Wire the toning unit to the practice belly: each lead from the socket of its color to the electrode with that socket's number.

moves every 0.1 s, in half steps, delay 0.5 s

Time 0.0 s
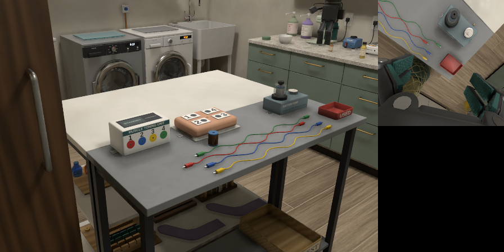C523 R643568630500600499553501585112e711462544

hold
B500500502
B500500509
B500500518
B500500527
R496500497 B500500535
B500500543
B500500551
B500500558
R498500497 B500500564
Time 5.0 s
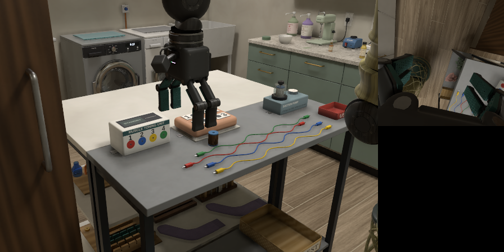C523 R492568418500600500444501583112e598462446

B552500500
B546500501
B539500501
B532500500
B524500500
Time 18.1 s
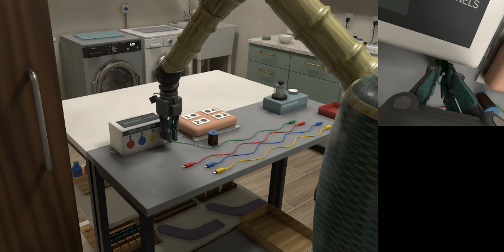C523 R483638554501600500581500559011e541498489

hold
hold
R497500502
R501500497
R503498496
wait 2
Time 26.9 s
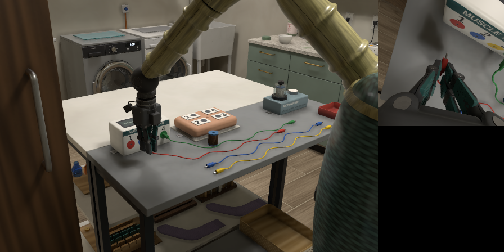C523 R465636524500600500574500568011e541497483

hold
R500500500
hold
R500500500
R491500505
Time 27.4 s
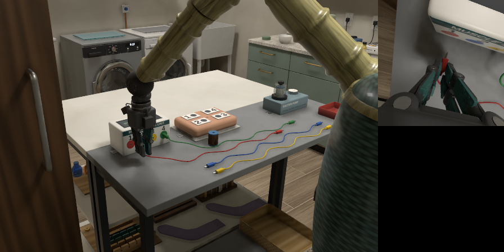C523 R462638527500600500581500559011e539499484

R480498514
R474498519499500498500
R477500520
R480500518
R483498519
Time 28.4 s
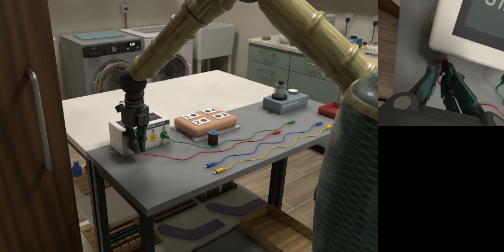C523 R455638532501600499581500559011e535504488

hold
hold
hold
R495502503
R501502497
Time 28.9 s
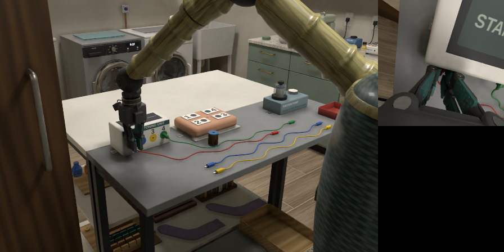C523 R454638535502600498581499559011e534506490

hold
R501500497
R501500497
hold
R501500497500500500513
hold
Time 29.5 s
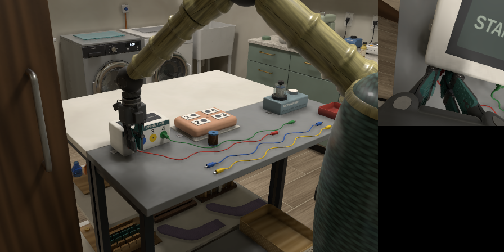C523 R454638535501600499581500559011e535505489

hold
hold
R503496498
R517476490
R534458483500496500500
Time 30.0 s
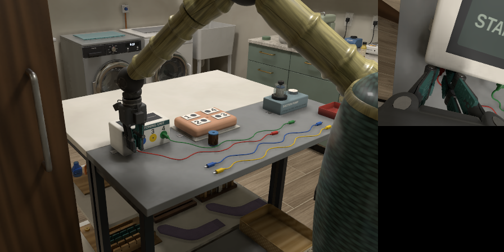C523 R454638535501600499581500559024e535505489

R549458481500482500500
R554472486500468500516
R555484492500462500500
R555490492499460498500
R560492492499460498500
R559494490500460500500
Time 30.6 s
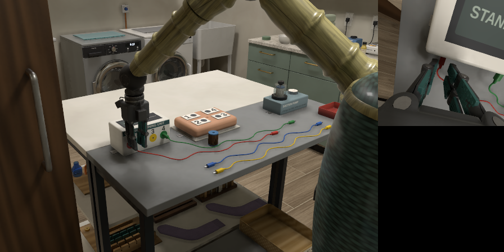C523 R460632531500600500577500564024e541498487

R558496493500460500500
R558496493499460498500
R558498493499460498500
R559498494500462500500
R559498494500462500500
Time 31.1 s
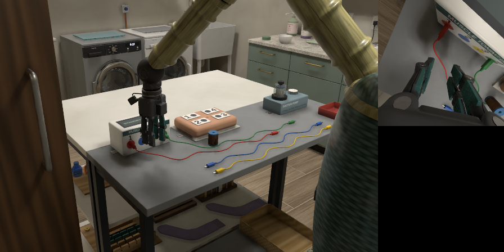C523 R474629529500600500552500585040e554488493

R558500493501460497500
R558502493501460497500
R558502493500462500500
R558502493500462500500
R558502493499460498500
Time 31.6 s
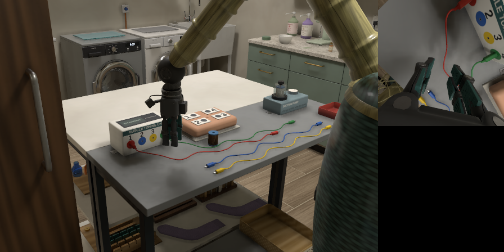C523 R490628527500600500517500598040e567482500

R557508491499460498500
R557512491500460500500
R555516492500462500500
R551520492499462498500
R540526494499470498500
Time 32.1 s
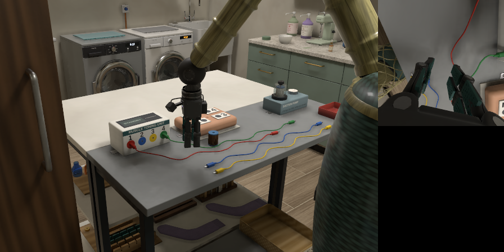C523 R505629525500600500480500598040e579478507

R528526496500480500500
R514516497500490500500
hold
hold
hold
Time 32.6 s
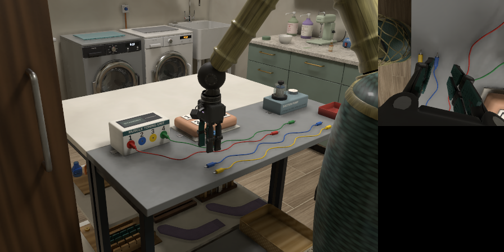C523 R519633523500600500447500585040e587477514

R500516500502498499490
R500532500
R500544500
R498544501
R500534500
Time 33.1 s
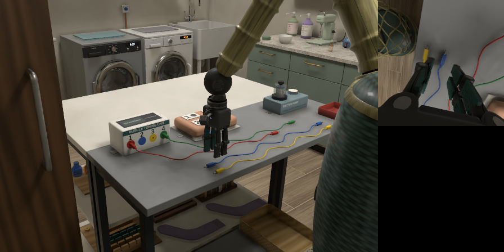C523 R522636523500600500441500581040e587478515

R499520498
R501508497
hold
hold
R500500500500498500470
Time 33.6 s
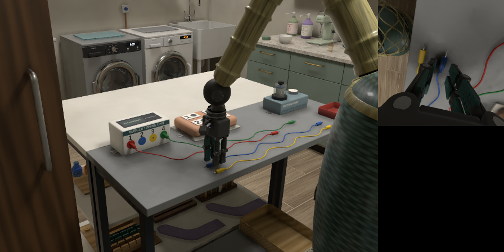C523 R522646523500600500441500580030e577482516

hold
hold
hold
R497496499500502500500
R493480499500508500500
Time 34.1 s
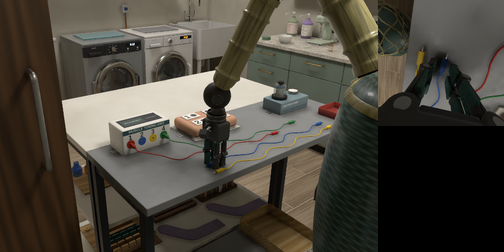C523 R522647523500600500440500580029e576483516

R487464501500514500500
R478458501500524500500
R471462502500534500500
R463470503500540500500
R458476503500540500500
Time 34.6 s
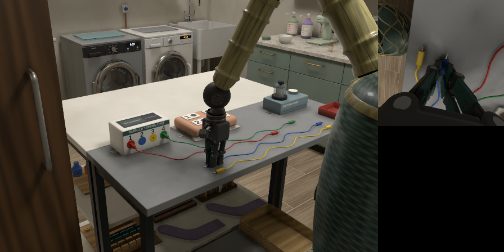C523 R521646523500600500442500581011e577482515

R455480502500538500500
R454484503500538500500
R455488505501540502500
R455490505501540502500
R452492504501538502500
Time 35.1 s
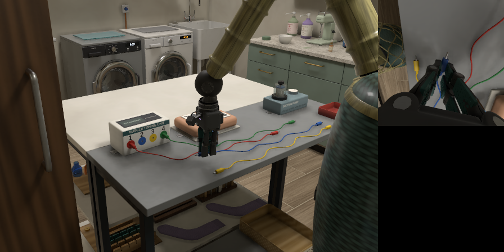C523 R513636523500600500469500595011e577479509

R452494504500538500500
R453496506498540501500
R453496506499540503500
R452498509501538502500
R454500508500538500500
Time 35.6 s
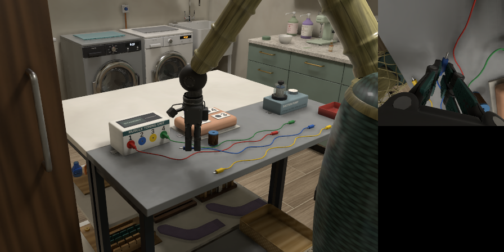C523 R501633525500600500505500600011e569480501

R452502509500538500500
R453504510501540502500
R456506511501540502500
R454508512501538502500
R457512513500538500500
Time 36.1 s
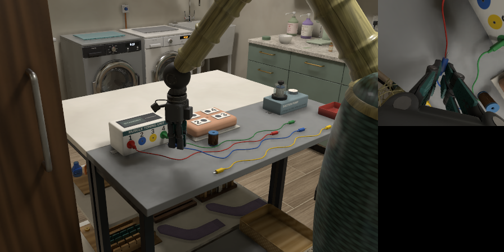C523 R488633527500600500541500591011e559485494

R463518516500536500500
R470520517501526502500
R481518515501518502500
R492510509
R498504501500502500500
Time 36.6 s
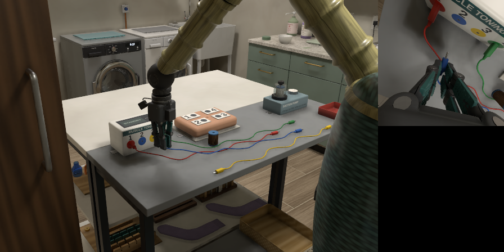C523 R476635530500600500571500570011e548491489

hold
hold
R488498507
R478498514
R475500516
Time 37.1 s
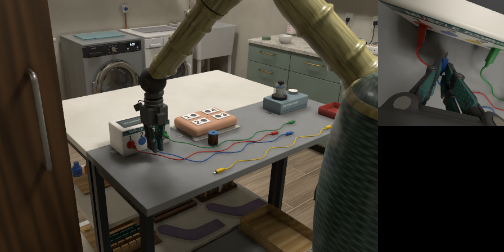C523 R471639534500600500581500559011e543496488

R478500517
R482498517
R486498517
R487500519
R487500519
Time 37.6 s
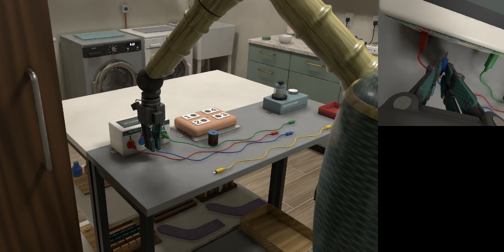C523 R468638536500600500581500559011e541498490

R486498520
R486498517
hold
R492500509
hold
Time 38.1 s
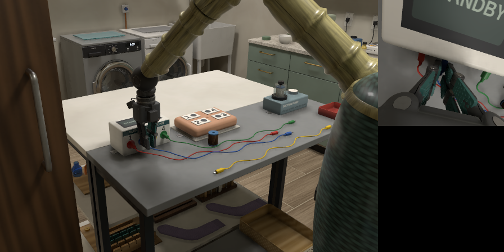C523 R464638540500600499581500559011e539501493

hold
R497500502
R501500497
R503498496
hold
R501498497
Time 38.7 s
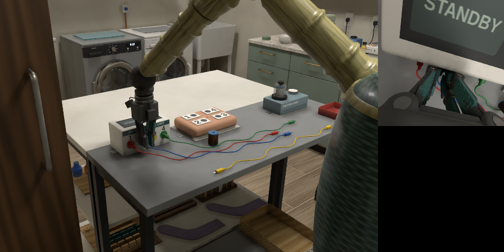C523 R463638542501600499581500559011e539502494

hold
R501498497500500500513
hold
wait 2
R503496498
R516476488
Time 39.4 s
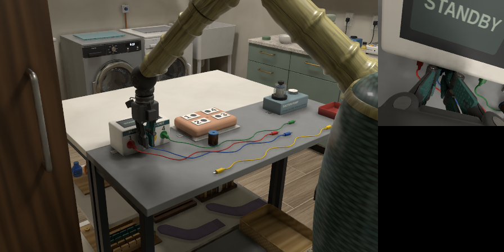C523 R463638541500600500581500559011e539502493

R529454479500496500500
R541452475500482500500
R548464475499468498516
R553478477499460498500
R554484479500460500500
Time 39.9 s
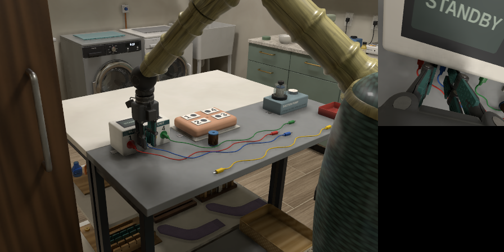C523 R464638541500600500581500559024e541500492

R556486478500460500500
R558490477499460498500
R556494478499462498500
R556496478499462498500
R558496477500460500500
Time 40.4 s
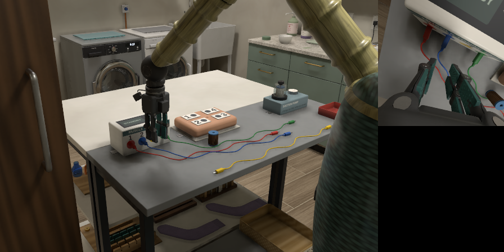C523 R477628534499600500561500579040e554488492

R558496477500460500500
R559498478501460497500
R557500479501460497500
R556502478499462498500
R558502477499462498500
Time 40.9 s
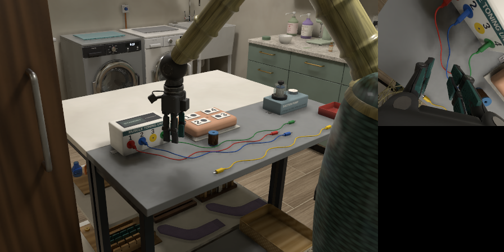C523 R493626527500600500528500596040e567480496

R559506478500460500500
R556508478500460500500
R556512478499462498500
R554516479499462498500
R552522478499460498500
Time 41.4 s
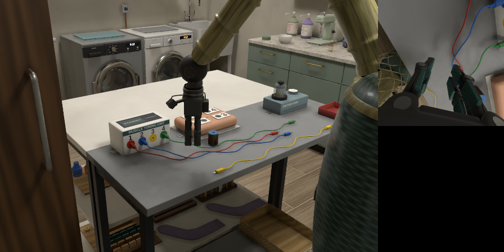C523 R507626522500600500495500600040e579475500

R547528478500462500500
R537532484500470500500
R525530491499480498500
R511518496499490498500
R503506498500496500500
